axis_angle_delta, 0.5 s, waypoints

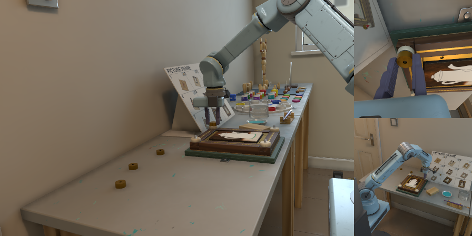R 541 -291 68, 0 1 -100, -100 -9 -1, 25. Base. Camera 203 691 304, 44 -87 -20, -90 -43 -7

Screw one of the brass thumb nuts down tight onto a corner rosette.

position: 0.6 1.2 -0.2; rotation: 0.01 0.00 -1.00 61.5; gripper: 0.0
base: 0.0 0.0 0.0
